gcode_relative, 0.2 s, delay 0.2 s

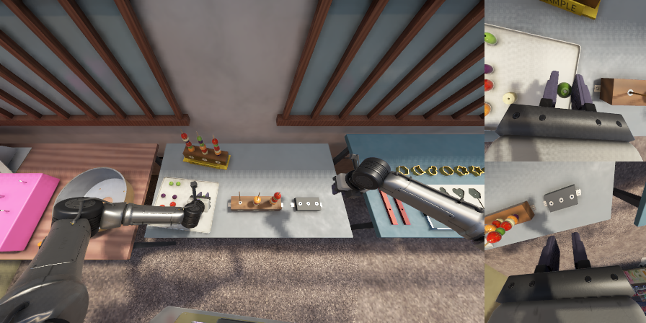R 436 -355 318, 0 0 -100, 0 -100 0, 24. L 396 217 128, 63 1 -78, 1 -100 0, 25. Base. Head 6 64. Camera 221 6 940, 43 4 -90, 10 -99 0

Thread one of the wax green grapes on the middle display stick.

T2 G91 G1 X-14.8 Y-37.0 Z25.1 A0.0 B0.0 C0.0 S19.7
